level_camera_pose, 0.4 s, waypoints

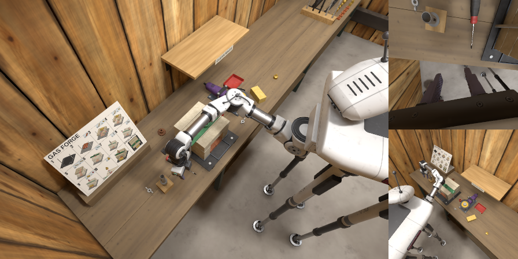R -60 1023 405, 11 99 -4, 34 0 94, 47. Base. Camera 1252, -1 85 53, 100 1 0
R485756351511599496534500594047 B500500500

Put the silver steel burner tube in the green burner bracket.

R485756352511599496534500594047 B491511520
